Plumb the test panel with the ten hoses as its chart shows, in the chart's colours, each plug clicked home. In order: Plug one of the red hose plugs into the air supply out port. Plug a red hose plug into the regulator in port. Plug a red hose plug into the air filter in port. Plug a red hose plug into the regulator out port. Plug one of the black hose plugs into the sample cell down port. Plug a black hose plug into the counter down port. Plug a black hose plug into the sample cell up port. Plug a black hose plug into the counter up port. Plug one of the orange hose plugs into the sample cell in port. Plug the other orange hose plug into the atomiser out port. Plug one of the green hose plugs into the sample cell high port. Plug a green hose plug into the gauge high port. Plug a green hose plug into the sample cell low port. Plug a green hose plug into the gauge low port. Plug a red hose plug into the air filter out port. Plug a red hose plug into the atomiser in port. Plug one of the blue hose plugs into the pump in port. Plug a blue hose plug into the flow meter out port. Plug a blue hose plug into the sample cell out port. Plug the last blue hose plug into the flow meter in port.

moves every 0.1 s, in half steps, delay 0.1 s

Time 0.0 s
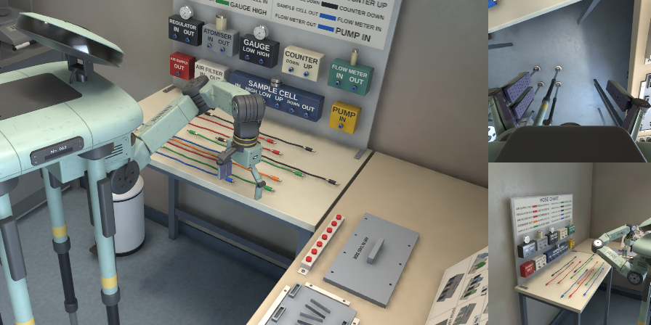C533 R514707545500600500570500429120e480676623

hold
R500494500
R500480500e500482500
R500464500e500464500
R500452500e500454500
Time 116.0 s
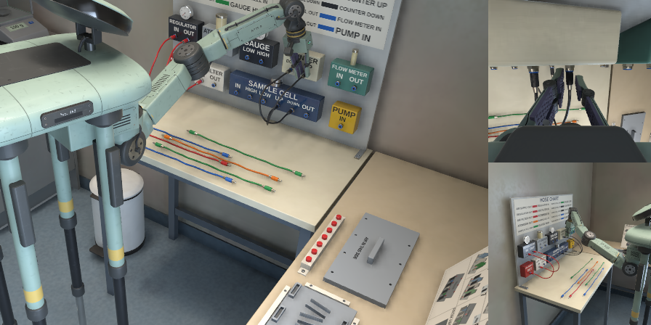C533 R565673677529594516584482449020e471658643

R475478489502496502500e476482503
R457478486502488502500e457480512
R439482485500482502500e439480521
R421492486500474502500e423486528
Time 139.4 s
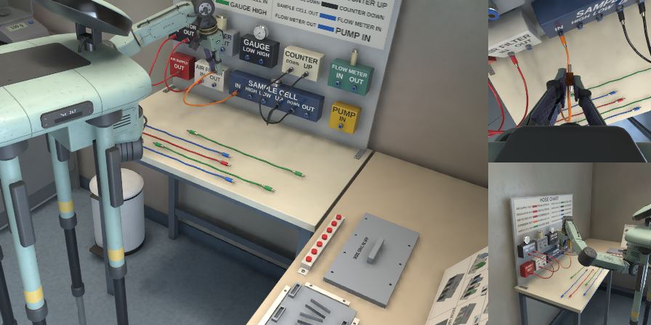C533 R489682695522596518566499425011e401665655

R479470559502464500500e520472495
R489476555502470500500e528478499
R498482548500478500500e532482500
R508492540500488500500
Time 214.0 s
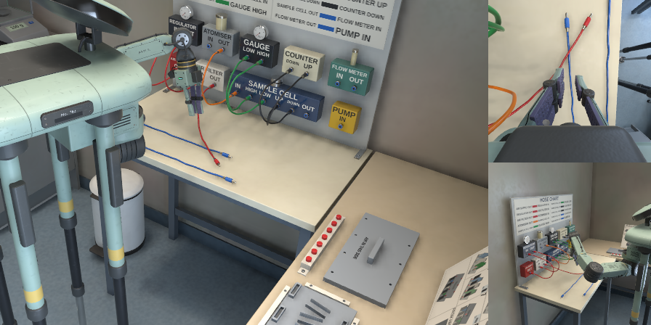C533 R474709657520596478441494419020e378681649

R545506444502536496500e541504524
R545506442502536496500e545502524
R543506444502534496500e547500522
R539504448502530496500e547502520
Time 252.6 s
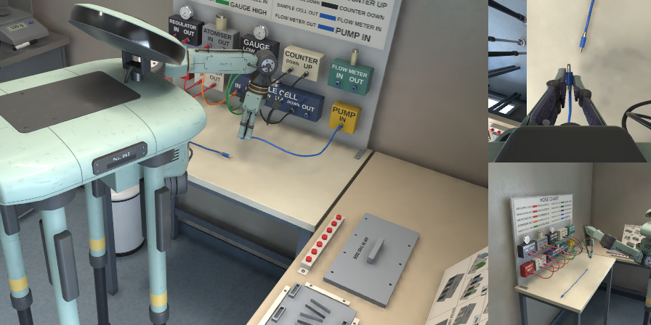C533 R520710629483598490534515593011e442655614

R556476497516532491500
R558476497515534489500
R556476497515534489500e527514511
R554476495515534487500e527524515
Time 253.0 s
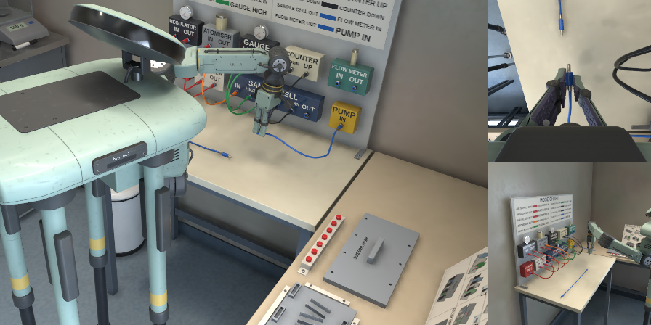C533 R532705629489599505557502582011e449655615

R556478495513532487500
R554478497511532487500
R556476497511534485500
R556476497511534483500
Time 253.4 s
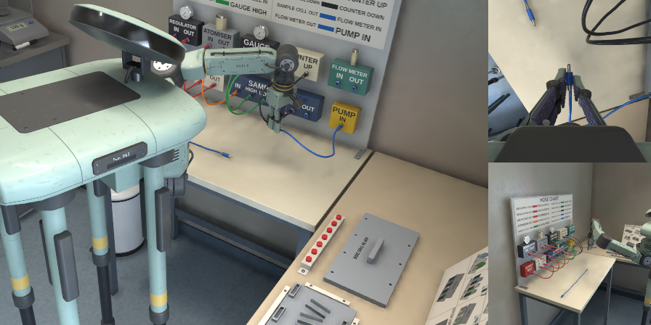C533 R544700628501599517575488565011e455658617

R556478495509532484500
R558476495509532484500e512506503
R556476495509534484500e512506503
R556476495507534482500e510514507
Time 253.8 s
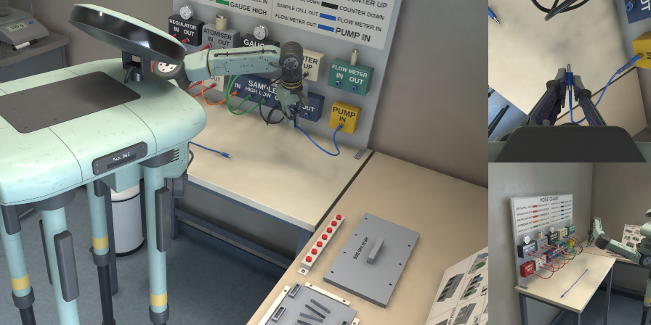C533 R556695627517596522587475543011e459659618

R554476497505532482500e512520509
R554478497505532482500e514522509
R556476501505534482500e516520507
R554474507505534484500
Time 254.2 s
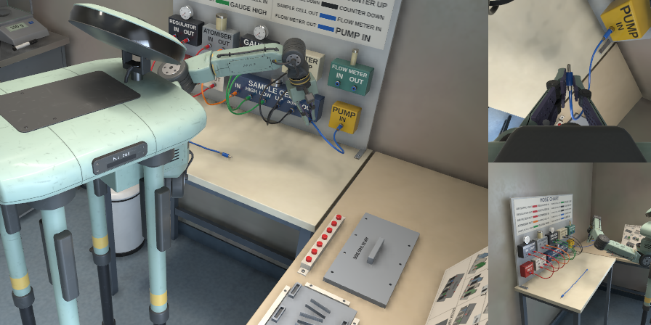C533 R569690626535592519590461518011e462663620

R555472519505536486500
R552472531507534486500
R550472540509534488500
R550470544509536488500
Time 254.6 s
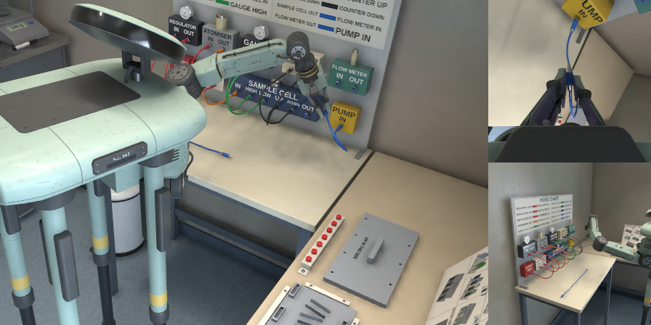C533 R580684630549586512587452493011e468668621

R550470546507534486500e544512500
R548472546507532486500e544506496
R544476546507526488500
R538482542506520492500
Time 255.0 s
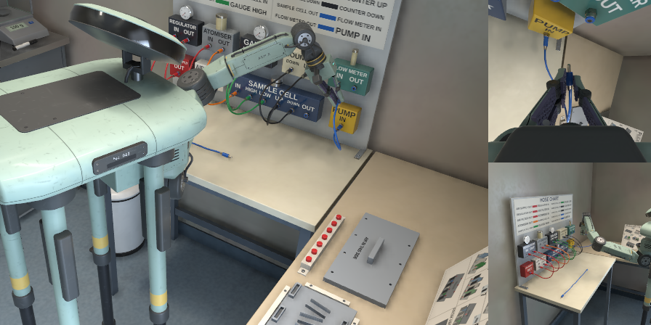C533 R593677641560580501576444466011e481671620

R530488537504512496500
R521494529502504498500
R513498521
R507500514
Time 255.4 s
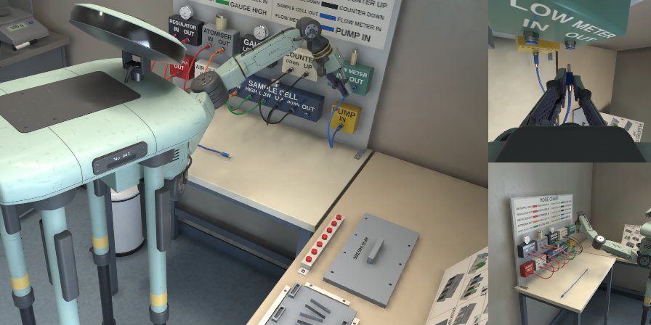C533 R598675648562579498571443459011e488670618

hold
hold
R500500500
hold
hold
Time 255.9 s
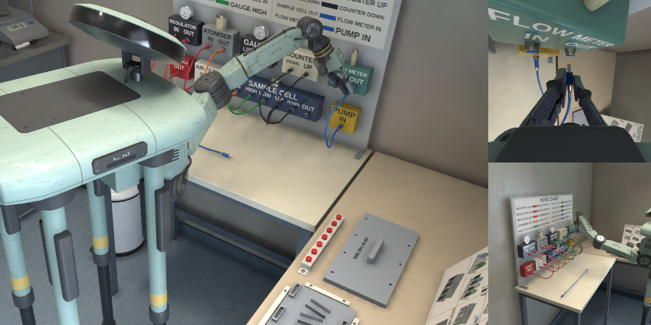C533 R599675650562579498571443459011e489670618

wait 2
R502500502500502498500
R504500506502504498500
R506500508502504498500
R506500510502504498500
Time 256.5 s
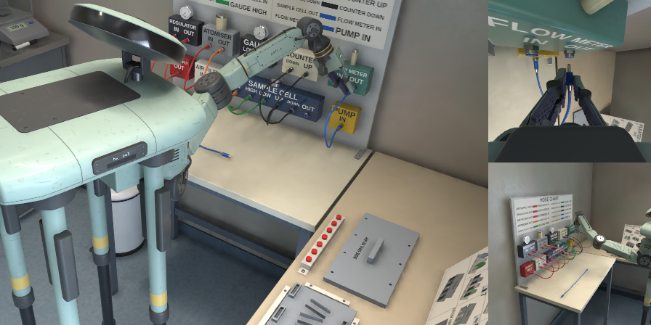C533 R600675651563578497570442457011e490671618

R506500510
R506500510
R506500510
R507500512502500500500
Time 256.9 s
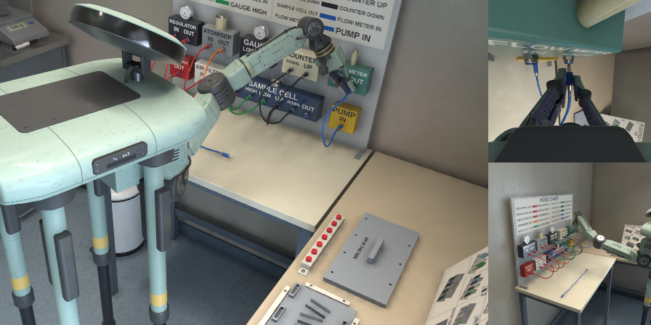C533 R601675653563578497569442456011e492670617

R509500516502500498500
R511502519
R513504525504498496500
R516504529508498496500
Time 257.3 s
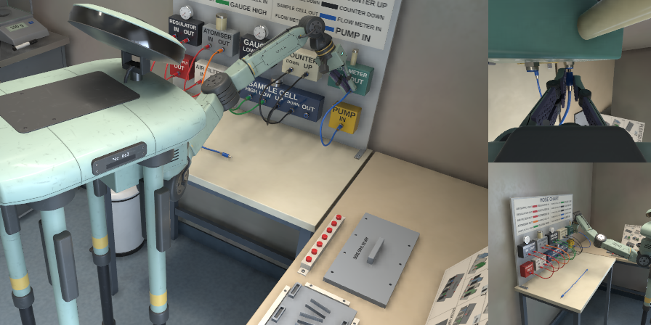C533 R602675655563578496568442455011e495670615

R518506531
R518506533508496494500
hold
R515506527
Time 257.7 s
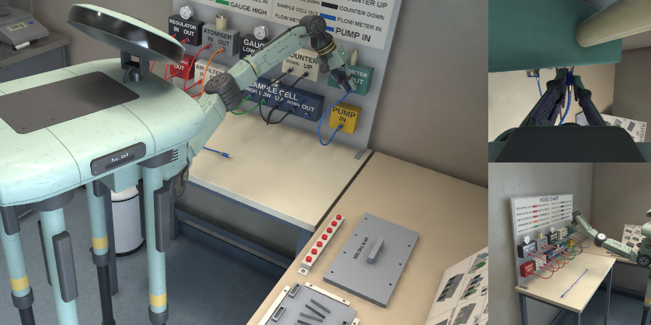C533 R603675656563578496568443454011e498669614

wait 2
R513504523506494494500
R511504519
R507502512504494496500
R504502506502496498500
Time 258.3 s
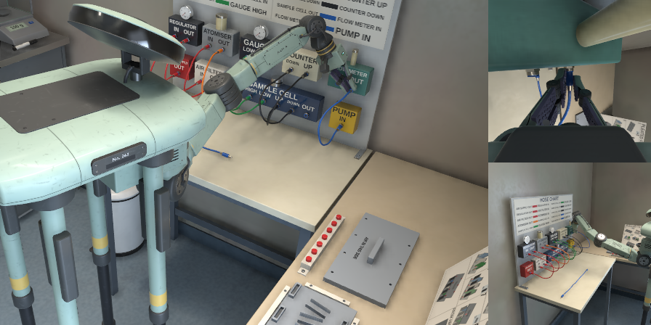C533 R603675656563578497568443454011e498669614

R502500500500496498500
R500500496e486496507
hold
R500500496498500500500
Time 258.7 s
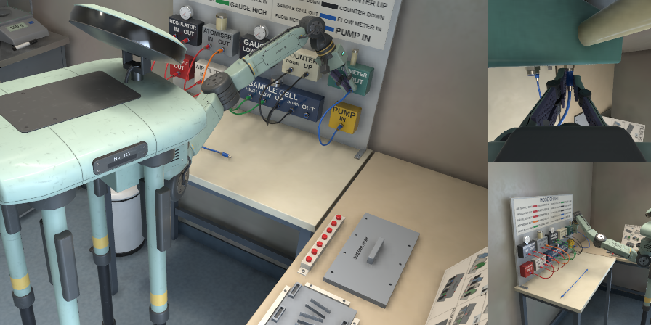C533 R603675656563577498569442456011e495669616

hold
hold
R500500498500502500510
R500500500500502500508
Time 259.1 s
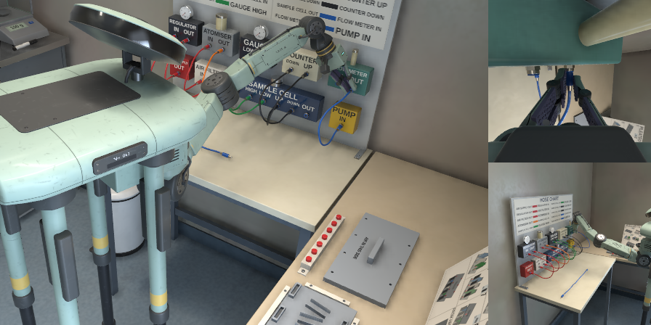C533 R603675656564577498569442456013e495669615

hold
hold
R500500500
hold
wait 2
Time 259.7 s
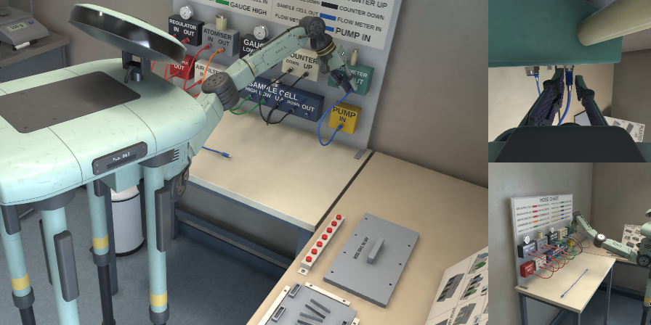C533 R603675656564577497568442456019e496669615

R496496498
R492492496
R482486495500502502500
R472484491500504502500
R459488482502510504500
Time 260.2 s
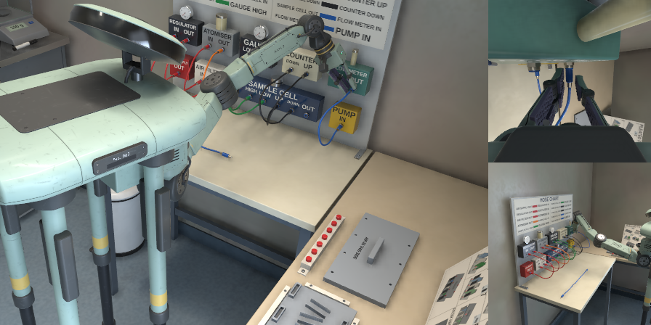C533 R601673655563578497568443455019e494669616

R445498475504518506500
R434508469506526508500
R428516468506532510500e443512517
R424522466508536510500
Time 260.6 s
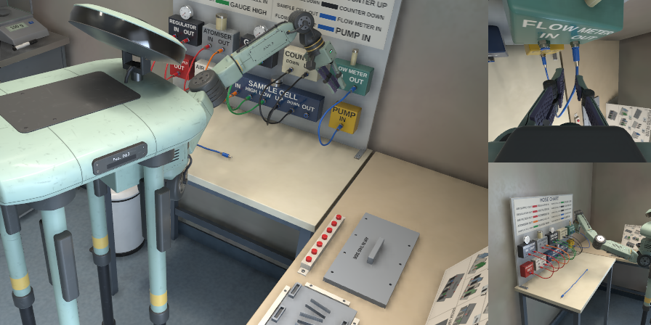C533 R587673649559581491563448443019e481671620

R422524464508536510500
R420528464510536509500
R418532466510536509500e445522513
R418536470510536509500e442522509
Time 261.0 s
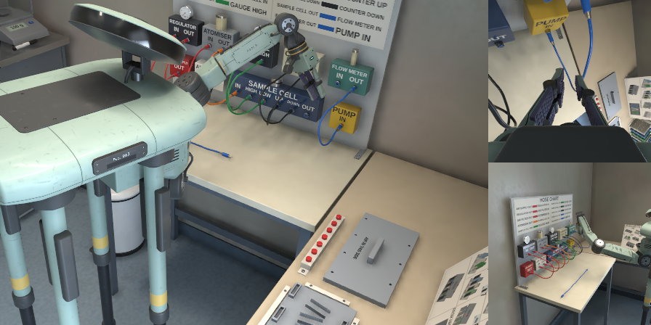C533 R573677642551585485551456426019e471675623

R414540472510536509500e440528507
R412544472510536507500e436536505
R412546472510536505500e426526500
R411548475512538505500e415516492
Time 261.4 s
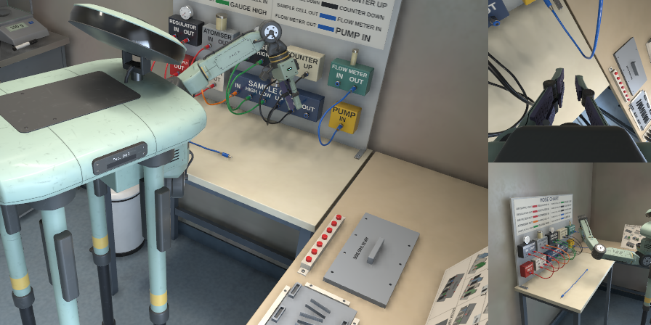C533 R554686636542589480532465412019e457681625

R411548479512538505500e423514490
R415550488512536505500e421510484
R422552498512536503500e431512483
R426554508512536501500e435512481
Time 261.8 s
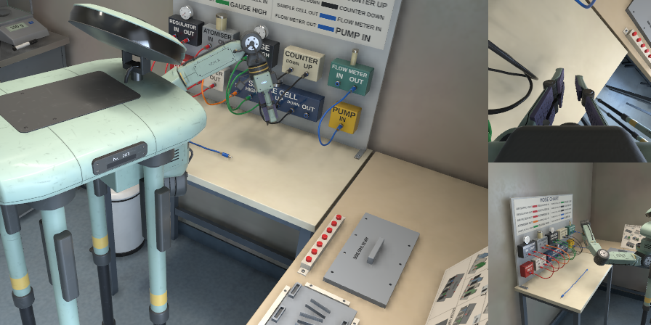C533 R533697632533592480505477403019e435685621

R431554516512536501500e439508479
R433554519514534501500e447518481
R433554519514534499500e445518477
R431554520514534499500e443514473
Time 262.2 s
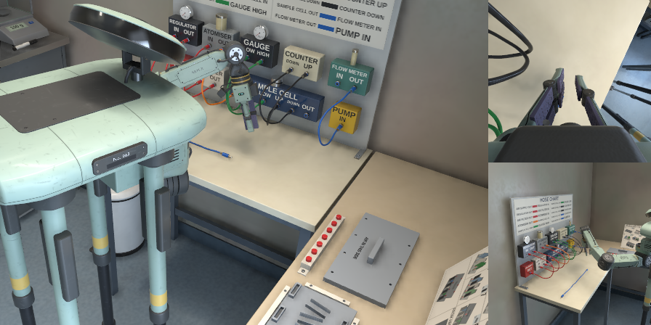C533 R520708634528594481482486403019e426688618

R431554520514534499500e447522473
R439550517512532497500e453534474
R451540517510526497500
R467528512508518498500
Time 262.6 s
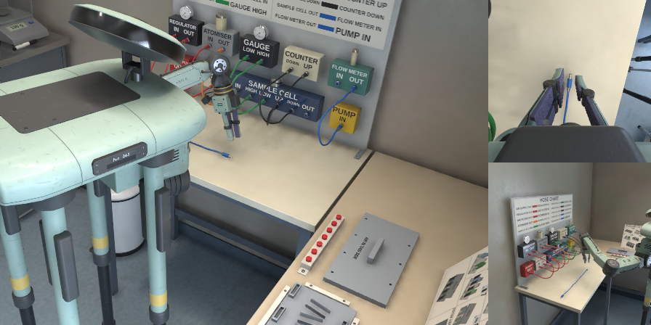C533 R505719638525595484458496409019e414693612

R478518505504510500500
R490508503502506500500
hold
hold
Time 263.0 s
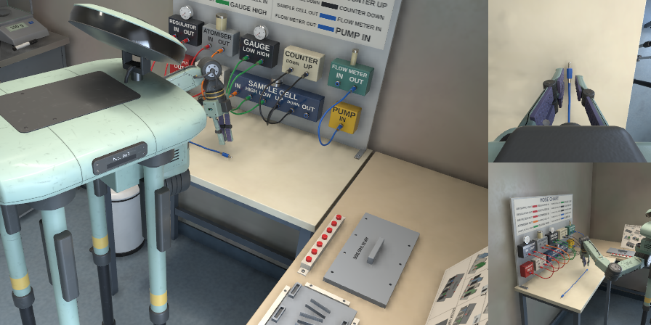C533 R500724640525596485449500414019e410698610

R500500500
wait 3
R500508498
R502518498
R504530498500498500500
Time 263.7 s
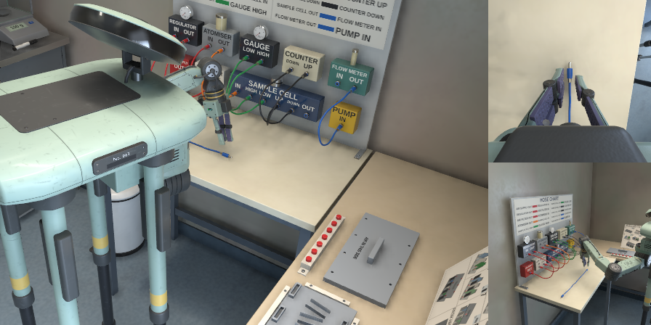C533 R500724640525596485449500414019e410698609

R504536498
R504532498
R502526498e496510496
R500522500e496506496
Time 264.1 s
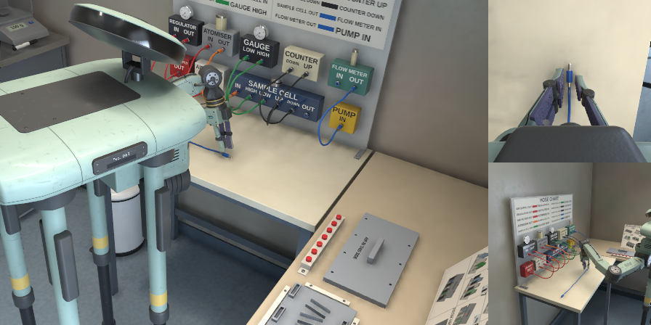C533 R501731639525596485450500413019e410702609

R500518500
R500514500
R500508500
R500504500
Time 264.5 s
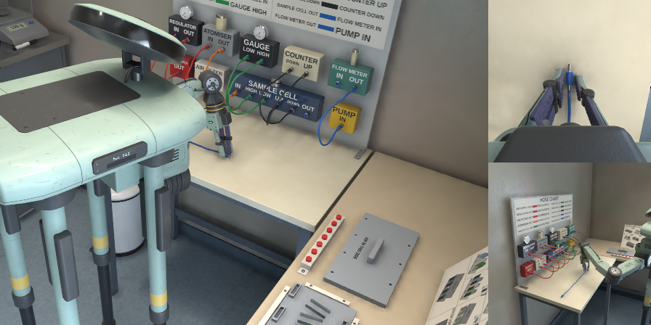C533 R501735639525596485450500413019e409704608

hold
hold
R500502500500500500480
hold
hold
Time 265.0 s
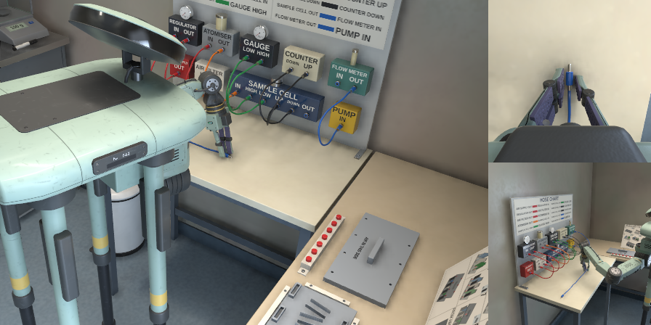C533 R501736639525596485450500413019e409704608

hold
hold
hold
hold
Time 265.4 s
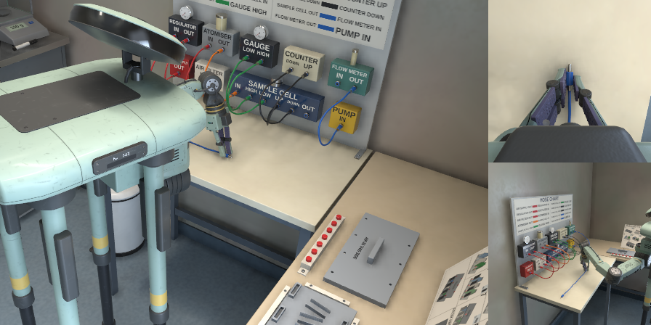C533 R501736639525596485450500413012e409704608

hold
hold
hold
R500494500
